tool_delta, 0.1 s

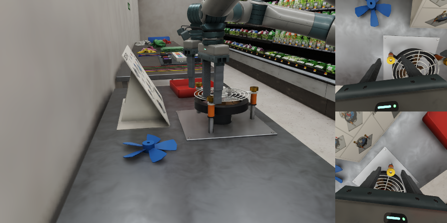R 116 238 1058, 0 100 0, 74 0 67, 74. L 134 238 848, 0 100 0, -27 0 96, 74. Camera 1189, -1 32 95, 100 3 0

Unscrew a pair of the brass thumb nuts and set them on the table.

R500500500500500575500 L500499500500501576500
